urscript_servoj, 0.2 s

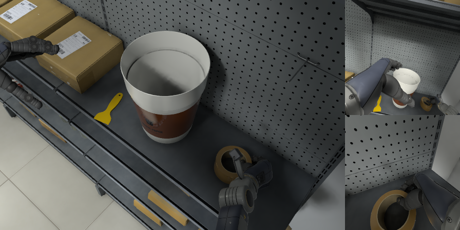R joints 27 58 -82 48 26 -24 100, 745 -157 35, 41 55 -72, 80 -59 1, 11, tips 15 33 125, 21 59 126, 4 59 125, -12 55 122, -28 53 109. L joints 62 66 -25 138 65 -89 81, 413 190 466, 56 -64 -52, -83 -43 -36, 96, tips 15 12 123, 21 -106 124, 4 -106 125, -13 -107 122, -28 -104 102. Torso joints 789. Camera 229 -292 972, 44 37 -82, 64 -77 0
servoj([0.4692, 1.0133, -1.4390, 0.8330, 0.4475, -0.4252, 1.7488]) # right
rq_move(226) # right
set_thumb([0.015, 0.033, 0.125]) # right
set_index([0.021, 0.059, 0.126]) # right
set_middle([0.004, 0.059, 0.125]) # right
set_ring([-0.012, 0.055, 0.122]) # right
set_little([-0.028, 0.053, 0.109]) # right
servoj([1.0874, 1.1530, -0.4401, 2.4040, 1.1293, -1.5547, 1.4132]) # left
rq_move(0) # left
set_thumb([0.015, 0.012, 0.123]) # left
set_index([0.021, -0.106, 0.124]) # left
set_middle([0.004, -0.106, 0.125]) # left
set_ring([-0.013, -0.107, 0.122]) # left
set_little([-0.028, -0.104, 0.102]) # left
set_torso([0.789])

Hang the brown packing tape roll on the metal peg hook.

servoj([0.4722, 1.0170, -1.4388, 0.8415, 0.4552, -0.4329, 1.7453]) # right
rq_move(255) # right
set_thumb([0.017, 0.058, 0.115]) # right
set_index([0.020, 0.043, 0.120]) # right
set_middle([0.004, 0.054, 0.123]) # right
set_ring([-0.012, 0.050, 0.120]) # right
